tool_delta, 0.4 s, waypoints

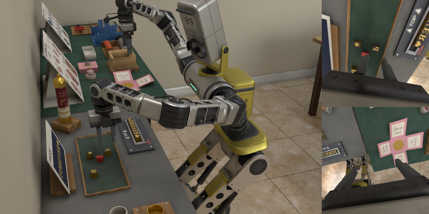R -166 556 1660, 0 100 0, -26 0 97, 110. L -210 739 1156, 1 100 0, 96 -1 29, 37. Base. Camera 823, -1 46 89, 100 2 0

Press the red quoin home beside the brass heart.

R500500500 L482465533501500500500 B500500500
